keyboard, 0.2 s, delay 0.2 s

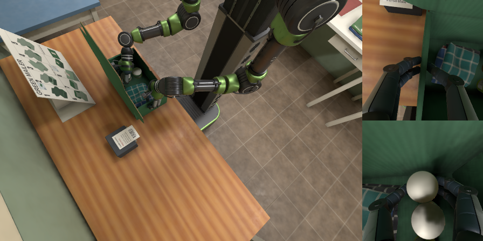R -261 901 539, -47 81 -35, -60 0 80, 47, tips 0 -33 145, 12 31 146, -12 32 146. L -67 824 367, -30 93 -22, -60 0 80, 5, tips 0 13 146, 12 -9 146, -12 -10 146. Base. Camera 934, 11 94 32, 99 -12 0

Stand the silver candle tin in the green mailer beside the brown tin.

R> x14 thumb 0 -17 4 index 0 13 4 middle 0 12 3 L> x5
